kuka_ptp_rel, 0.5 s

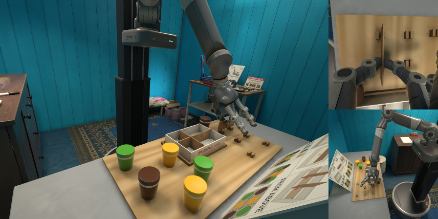R joints 33 71 37 106 115 -18 -121, 587 84 77, 15 32 -93, 99 -13 11, 0, tips 0 -13 175, 30 109 169, 0 8 177, -30 109 169. Torso joints 924. Base. Camera 880 -559 341, -70 63 -34, 65 76 8

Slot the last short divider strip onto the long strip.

PTP_REL {A1 -16.19, A2 -13.48, A3 -21.66, A4 7.78, A5 4.39, A6 21.40, A7 15.47}
SET_index({index_x 0.0, index_y -6.8, index_z 3.9})
SET_ring({ring_x 0.0, ring_y 1.1, ring_z -1.2})
SET_torso({t1 -1.7})
